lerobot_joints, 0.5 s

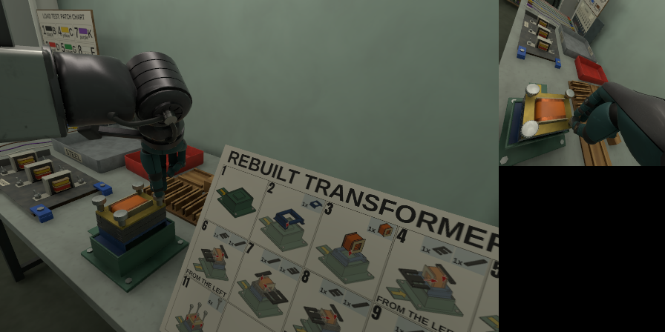R joints 21 89 193 35 -78 -76, 738 -151 147, 1 -1 -100, 64 77 0, 6, tips 15 37 122, 24 58 122, 6 58 123, -9 31 78, -19 32 70. Torso joints 709. Base. Camera 463 -506 402, 79 45 -42, 53 -84 8
{"j1.pos": 21.3, "j2.pos": 89.0, "j3.pos": 193.1, "j4.pos": 35.4, "j5.pos": -77.7, "j6.pos": -75.7, "grip.pos": 7, "thumb_x.pos": 15.3, "thumb_y.pos": 37.0, "thumb_z.pos": 122.3, "index_x.pos": 24.0, "index_y.pos": 58.0, "index_z.pos": 122.0, "middle_x.pos": 6.3, "middle_y.pos": 58.3, "middle_z.pos": 123.3, "ring_x.pos": -8.9, "ring_y.pos": 31.2, "ring_z.pos": 78.2, "little_x.pos": -18.5, "little_y.pos": 32.1, "little_z.pos": 69.9, "t1.pos": 709.1, "forward.pos": 0.0, "left.pos": 0.0, "turn_left.pos": 0.0}

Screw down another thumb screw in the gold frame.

{"j1.pos": 17.3, "j2.pos": 88.3, "j3.pos": 126.1, "j4.pos": 18.0, "j5.pos": -55.3, "j6.pos": -30.9, "grip.pos": 7, "thumb_x.pos": 15.1, "thumb_y.pos": 36.5, "thumb_z.pos": 122.2, "index_x.pos": 23.3, "index_y.pos": 58.4, "index_z.pos": 122.0, "middle_x.pos": 6.3, "middle_y.pos": 57.7, "middle_z.pos": 122.4, "ring_x.pos": -9.1, "ring_y.pos": 31.3, "ring_z.pos": 77.1, "little_x.pos": -18.3, "little_y.pos": 32.3, "little_z.pos": 70.3, "t1.pos": 708.9, "forward.pos": 0.1, "left.pos": 0.0, "turn_left.pos": 0.0}
